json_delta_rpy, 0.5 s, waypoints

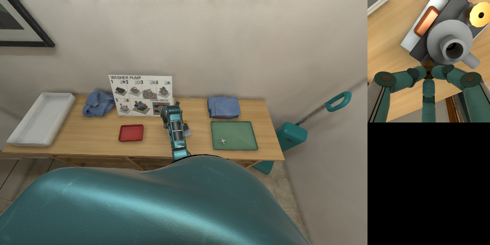R 443 281 121, -1 0 -100, -61 -79 0, 11, tips 0 -13 153, 12 7 153, -12 7 153. Base. Camera 91 28 885, 46 21 -87, 41 -91 0

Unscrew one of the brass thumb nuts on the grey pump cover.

{"arm": {"position": {"x": -0.4, "y": -0.1, "z": -12.6}, "rotation": {"roll": 0.0, "pitch": 0.0, "yaw": 31.6}, "thumb": {"thumb_x": 0.0, "thumb_y": -0.1, "thumb_z": -0.3}, "index": {"index_x": 0.3, "index_y": -0.4, "index_z": 0.0}, "middle": {"middle_x": -0.1, "middle_y": -0.4, "middle_z": 0.0}}, "base": {"forward": -0.1, "left": 0.0, "turn_left": 0.0}}
